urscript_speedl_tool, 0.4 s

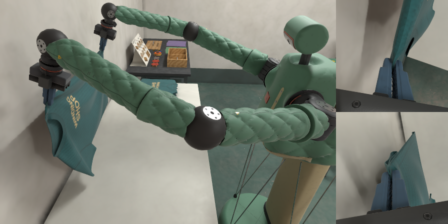R -378 385 1292, -34 94 2, 94 34 -5, 4. L -408 385 671, -34 94 2, 94 34 -5, 4. Base. Camera 936, 1 54 84, 100 -1 0

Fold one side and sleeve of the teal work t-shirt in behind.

speedl(in_tool([0.000, 0.139, -0.020, 0.00, 0.00, 0.00]), a=5) # right
rq_move(251) # right
speedl(in_tool([0.001, 0.136, -0.021, 0.00, 0.00, 0.00]), a=5) # left
rq_move(255) # left
set_base([-0.001, 0.001, -0.001])
